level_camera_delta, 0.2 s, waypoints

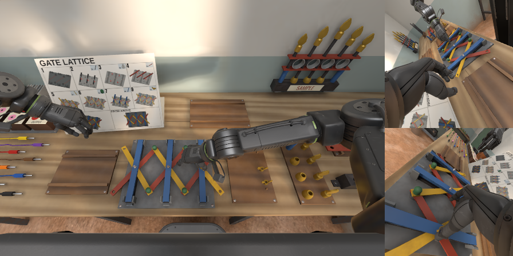R -4 549 216, 0 100 0, -97 0 23, 57, tips 8 -10 103, 12 83 105, 6 36 62, -8 34 56, -18 33 50. L -362 446 288, -1 100 0, -100 -1 0, 20, tips 13 -23 104, 20 -56 105, 6 -56 105, -8 -34 56, -18 -33 50. Base. Head 0 55. Camera 597, 0 82 57, 100 0 0

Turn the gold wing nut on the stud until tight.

R495500509501528500485t508516504i501500501m500500500r500500500l501500500 L499500500500500500500i500500500m500500500l500500500 B500500500
